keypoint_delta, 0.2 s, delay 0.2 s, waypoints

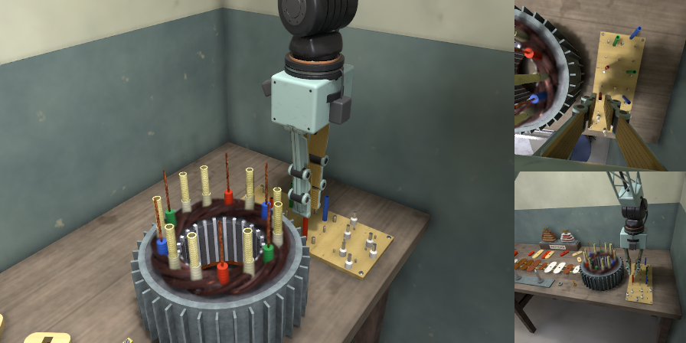R 85 462 658, 0 100 -1, 61 1 79, 21. Camera 565, -1 52 85, 100 1 0

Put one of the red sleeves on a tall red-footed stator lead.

R500504498500501503500500503
